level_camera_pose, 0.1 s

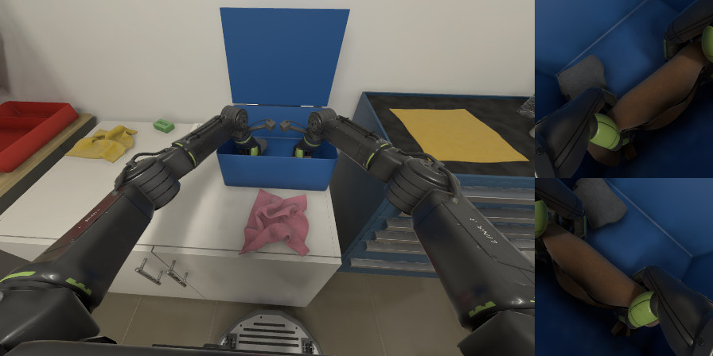R 106 540 504, -13 89 -43, -10 42 90, 17, tips 15 30 124, 21 62 125, 4 62 125, -13 57 122, -27 59 109. L -42 540 513, 9 89 -45, -20 -43 -88, 25, tips 15 -28 125, 21 -69 126, 4 -69 125, -13 -64 122, -27 -65 109. Base. Head 3 49. Camera 582, 0 75 66, 100 0 0
R526635376487589457490542590017t500500500i500500500m500500500r500500500l500500500 L489635378509589455480457412025t500500500i500500500m500500500r500500500l500500500 B500500500 E500500

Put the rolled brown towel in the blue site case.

R526636375487589457490542590016t500501500i500499500l500501500 L489636377509589455480457412024t500498500i500501500
